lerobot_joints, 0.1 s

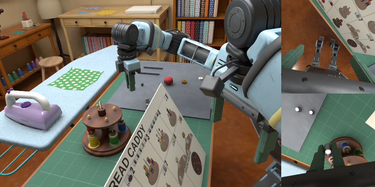R joints -42 104 96 107 101 -111 27, 429 -436 170, 0 0 -100, -11 99 0, 18. L joints 144 18 -64 102 -59 115 -83, 362 53 299, 0 0 -100, 0 -100 0, 110. Torso joints 356. Base. Camera 618 301 592, -25 -82 -52, -94 33 -7
{"right_j1.pos": -41.5, "right_j2.pos": 103.9, "right_j3.pos": 96.1, "right_j4.pos": 107.3, "right_j5.pos": 101.5, "right_j6.pos": -111.0, "right_j7.pos": 27.5, "right_grip.pos": 16, "left_j1.pos": 143.6, "left_j2.pos": 17.7, "left_j3.pos": -64.3, "left_j4.pos": 102.3, "left_j5.pos": -58.9, "left_j6.pos": 114.6, "left_j7.pos": -83.4, "left_grip.pos": 100, "t1.pos": 355.7, "forward.pos": 0.0, "left.pos": 0.0, "turn_left.pos": 0.0}

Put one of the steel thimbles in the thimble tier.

{"right_j1.pos": -34.3, "right_j2.pos": 112.6, "right_j3.pos": 86.9, "right_j4.pos": 97.3, "right_j5.pos": 102.1, "right_j6.pos": -108.3, "right_j7.pos": 25.9, "right_grip.pos": 13, "left_j1.pos": 143.5, "left_j2.pos": 17.8, "left_j3.pos": -64.3, "left_j4.pos": 102.4, "left_j5.pos": -58.9, "left_j6.pos": 114.5, "left_j7.pos": -83.3, "left_grip.pos": 100, "t1.pos": 356.1, "forward.pos": -0.1, "left.pos": 0.0, "turn_left.pos": 0.0}
